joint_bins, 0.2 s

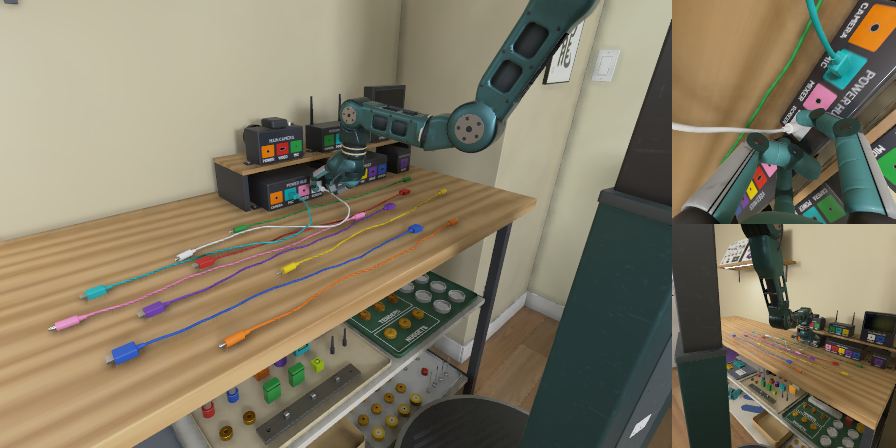R joints -28 18 80 -1 -93 13, 544 217 36, 68 18 -71, 68 18 71, 37, tips 0 29 107, 22 13 153, -22 13 152. Torso joints 769. Base. Camera -311 623 370, 81 -41 -42, -45 -89 1

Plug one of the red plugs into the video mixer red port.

124 112 164 127 108 140 64 128 128 128 128 128 128 128 128 128 128 128 128 128
